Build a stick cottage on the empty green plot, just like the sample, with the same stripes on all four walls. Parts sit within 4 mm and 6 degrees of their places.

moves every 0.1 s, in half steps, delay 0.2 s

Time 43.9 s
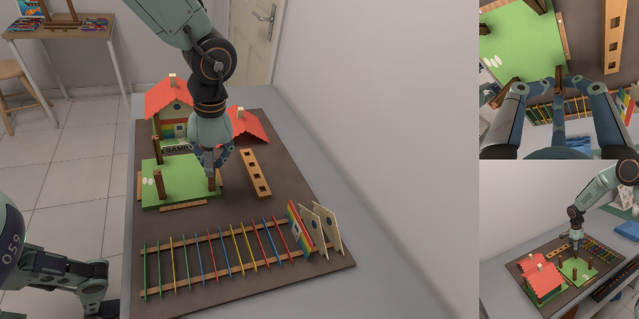C545 R492603347501600499587499450016t500485647i514508646m485508646e434479323

R500502500t500501500i499499500m501499500
Rt500499500i501501500m499500500
Rt500497500i503502500m497502500
Rt500495500i504503500m495503500
Rt500492500i506503500m493504500
Rt500494500i504503500m496502500
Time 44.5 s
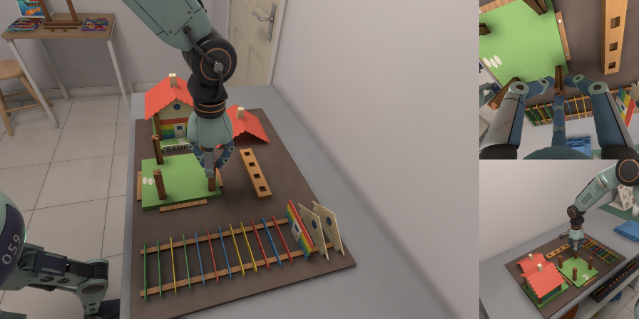C545 R492603347501600499587499450020t500482647i516509647m484509646e434479323

hold
Ri501501500
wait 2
R500476500t500506500i496497500m504498500
R506452496500498500500
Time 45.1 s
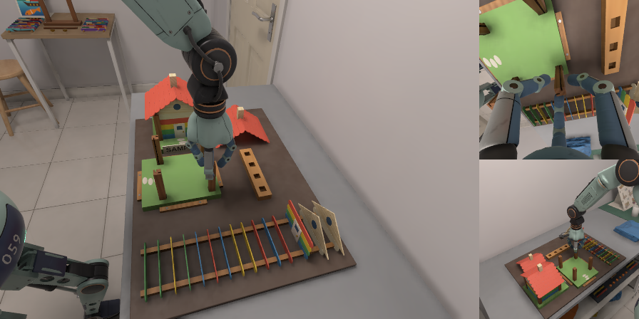C545 R492603347501600499587499450032t500476647i521512647m479512646e434479324

R529448481500486500500t500506500i495497500
R556460464500472498500t500505500i495498500m504498500
R582480452500462496500i496498500m504498500
R595498442500456496500
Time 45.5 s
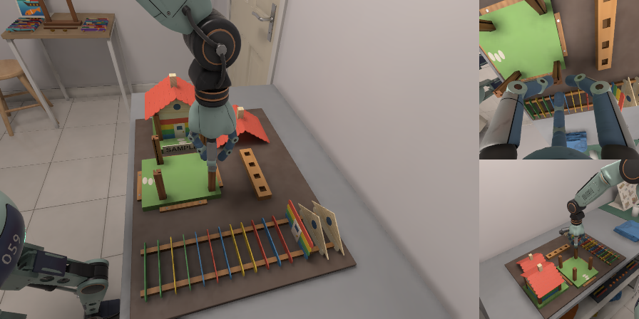C545 R496594344501600500590498457022t500482647i517509647m483510646e432477320

R599506438498454496500t500503499i496498498m503498499
R599506440498454496500t500501500i499500500m501499500
R599508440498454494500
R595512442498456494500t500499500
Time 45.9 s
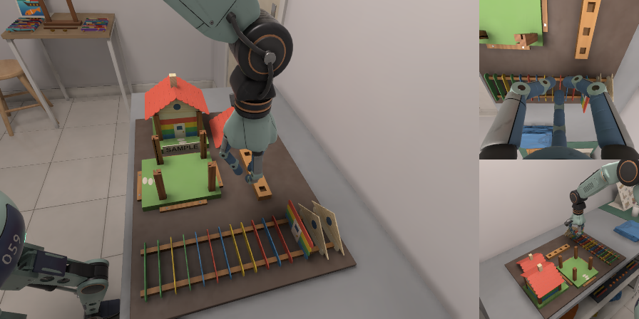C545 R517593332504600500599496489013t500486646i512507646m486508646e444486315

R586522448498460494500
R572534457498466494500
R545538472498478496500
R521536489
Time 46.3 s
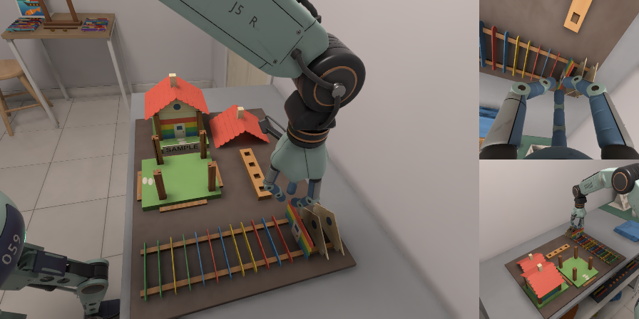C545 R535596321506600501598494517014t500485647i513508647m486508646e452497311

R506522498500498498500
R500508500
hold
hold
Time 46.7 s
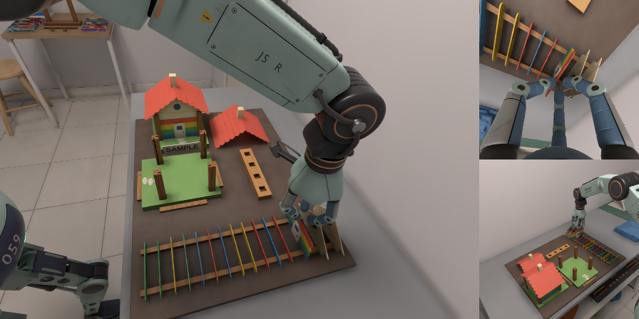C545 R541603317507600502596493527014t500485646i513508647m486508646e457505310

R500516500
R502530500
R504534502500500498500
R504528502
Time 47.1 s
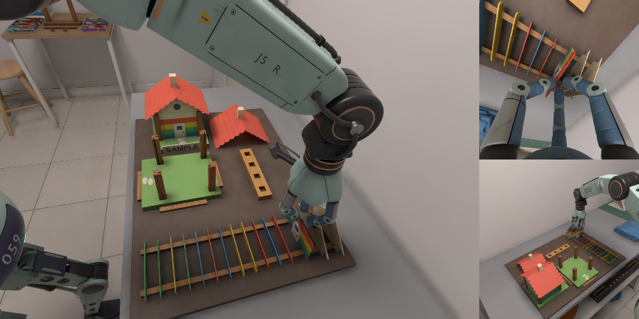C545 R541604317507600502596492527014t500485646i513508647m486508646e457505310

R500518500
hold
hold
hold
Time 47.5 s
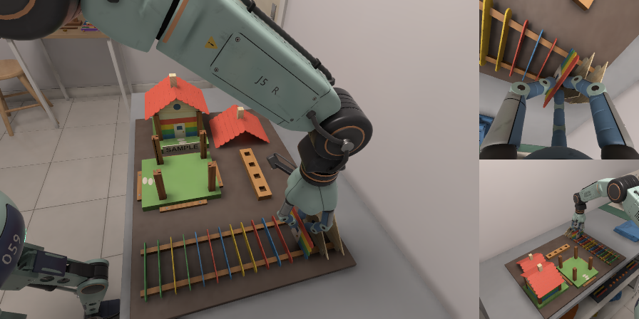C545 R541610317508600502596492527014t500485646i513508647m486508646e459508310

hold
Rt500505500i496497500m504498500
hold
Rt500505500i495497500m504498500
Rt500505500i495497500m504498500
Rt500500499i499499499m504497500
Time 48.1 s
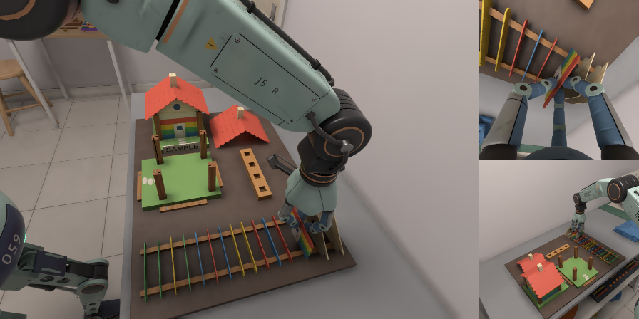C545 R541610317508600502596492527007t500489647i510506647m489506646e459508310

Rt500499500m504497500
Rm505496499
Rt500506497i493495496m506496496
Rt500516492i481489488m517490487
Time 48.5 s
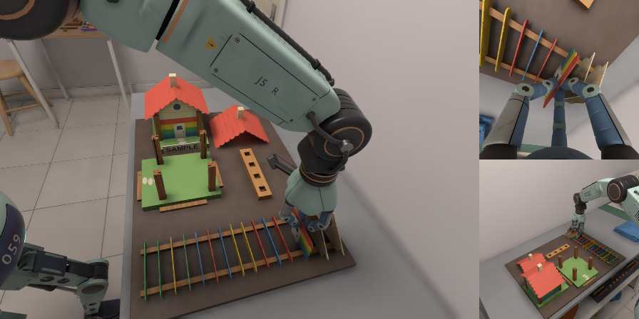C545 R541610317508600502596492527004t500489647i508505647m492505647e459508310

Rt500524485i472484478m526484477
R500496500t500525484i471483475m527483475
R498480500
R494460502
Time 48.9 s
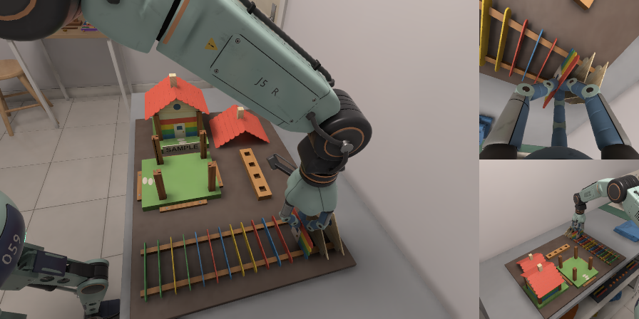C545 R542611317508600502596492527000t500491646i506504645m495504646e459508310

R488434505
R480414509
R467404513
R457408518
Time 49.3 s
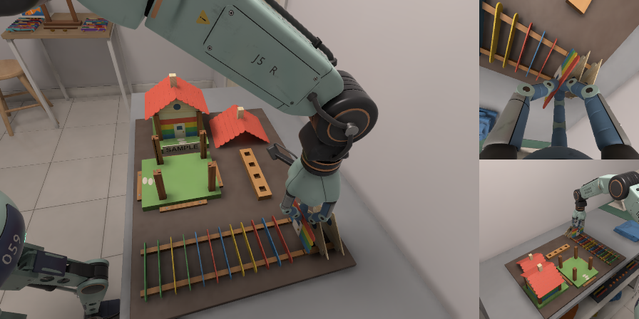C545 R540600318509600502596491527000t500492646i505504645m495504646e454499310

R439424527498500502500
R422448534498500504500
R412470540500500506500
R406488542500500506500
